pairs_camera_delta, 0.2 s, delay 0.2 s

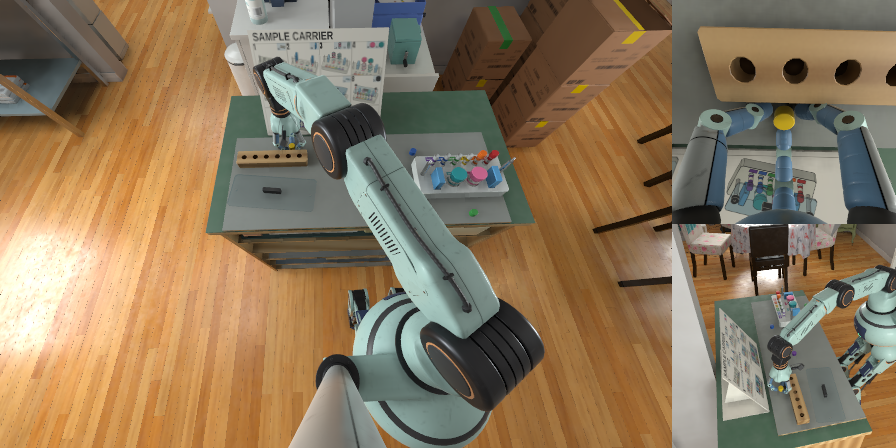R -159 -282 805, 1 36 93, -89 -42 17, 28, tips 0 -22 147, 18 11 146, -19 11 147. Base. Camera 1493, 0 -36 -93

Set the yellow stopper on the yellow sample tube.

position x=+0 y=+0 z=+0 rotation rx=+0.1 ry=+0.0 rz=-0.1 grip=-24 thumb thumb_x=+0 thumb_y=+9 thumb_z=+0 index index_x=-5 index_y=-4 index_z=+0 middle middle_x=+7 middle_y=-4 middle_z=+0 | base forward=+0 left=+0 turn_left=+0.0
